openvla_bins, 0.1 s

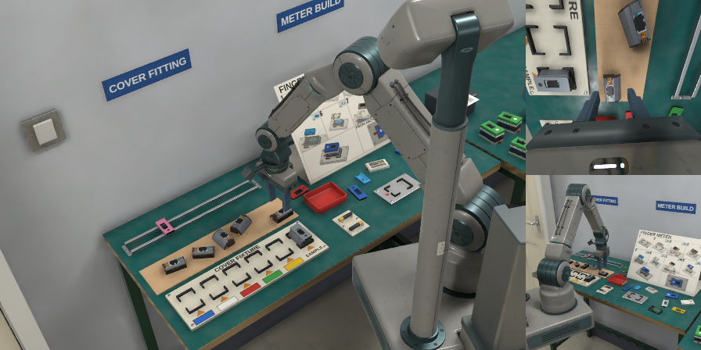R 44 71 1685, 8 77 63, -66 -44 61, 47. Base. Camera 1174, -8 -77 -63

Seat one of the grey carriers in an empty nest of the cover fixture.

130 136 134 128 131 130 109 128 128 128
